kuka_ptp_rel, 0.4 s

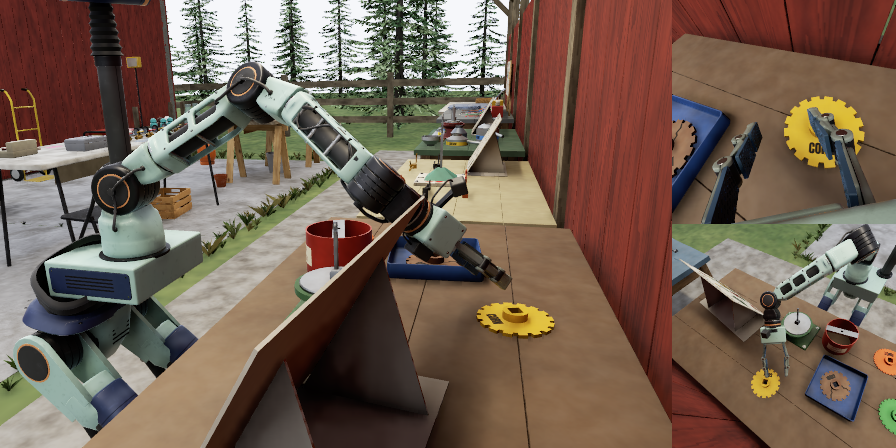R joints -7 54 -41 76 94 64 76, 776 -36 78, 61 48 -63, 62 -78 0, 66. Torso joints 224. Base. Camera 762 -947 417, -26 93 -27, 96 27 -2

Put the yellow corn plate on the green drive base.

PTP_REL {A1 3.67, A2 3.09, A3 0.66, A4 -5.41, A5 1.21, A6 -2.56, A7 3.96}
